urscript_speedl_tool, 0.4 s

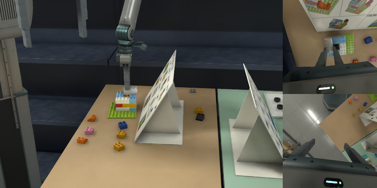R -208 228 865, 0 100 0, 83 0 56, 128. L -83 680 1645, 0 100 0, -3 0 -100, 25. Base. Camera 1604, -1 40 91, 100 2 0

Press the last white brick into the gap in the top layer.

speedl(in_tool([0.000, 0.000, 0.000, 0.00, 0.00, 0.00]), a=5) # right
rq_move(0) # right
speedl(in_tool([-0.005, 0.000, 0.040, 0.00, 0.00, 0.00]), a=5) # left
rq_move(255) # left
set_base([0.000, 0.000, 0.000])
